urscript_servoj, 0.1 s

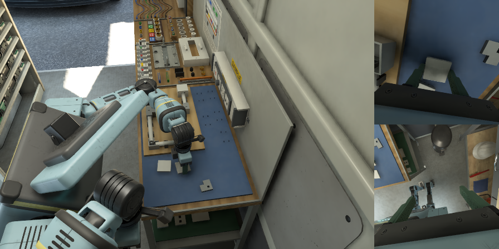R joints 28 130 49 114 -37 102 -130, 331 -278 339, 0 0 -100, 0 -100 0, 110. L joints 121 34 -86 106 89 -93 79, 499 134 30, 0 0 -100, 14 -99 0, 57. Torso joints 300. Base. Camera 417 -559 1009, 10 69 -72, 99 -13 1
servoj([0.4842, 2.2674, 0.8473, 1.9832, -0.6400, 1.7751, -2.2724]) # right
rq_move(0) # right
servoj([2.1134, 0.6014, -1.4972, 1.8491, 1.5470, -1.6252, 1.3811]) # left
rq_move(123) # left
set_torso([0.300])
set_base([0.000, 0.000, 0.0000])

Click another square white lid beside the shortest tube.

servoj([2.1185, 0.6011, -1.4929, 1.8490, 1.5529, -1.6311, 1.3815]) # left
rq_move(147) # left
